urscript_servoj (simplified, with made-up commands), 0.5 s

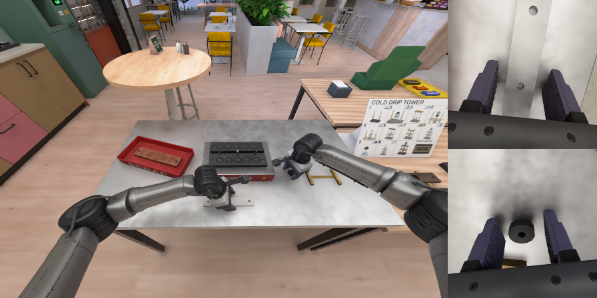R joints 82 44 -96 80 -93 78 -75, 603 -304 16, 0 0 -100, 93 36 0, 48. L joints 64 24 -78 104 -106 71 -15, 470 -25 22, 0 -45 -89, -100 0 0, 54. Torso joints 291. Base. Head 0 49. Camera 238 0 588, 66 0 -75, 0 -100 0
right: servoj([1.4388, 0.7607, -1.6730, 1.3916, -1.6272, 1.3624, -1.3008])
right: rq_move(126)
left: servoj([1.1257, 0.4230, -1.3601, 1.8120, -1.8448, 1.2315, -0.2552])
left: rq_move(110)
set_torso([0.291])
set_base([0.000, 0.000, 0.0000])
set_head([-0.0012, 0.8515])

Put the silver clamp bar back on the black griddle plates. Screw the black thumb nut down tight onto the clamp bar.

right: servoj([1.4385, 0.7612, -1.6726, 1.3926, -1.6276, 1.3625, -1.2934])
right: rq_move(242)
left: servoj([1.1220, 0.4269, -1.3576, 1.8145, -1.8439, 1.2253, -0.2585])
left: rq_move(251)
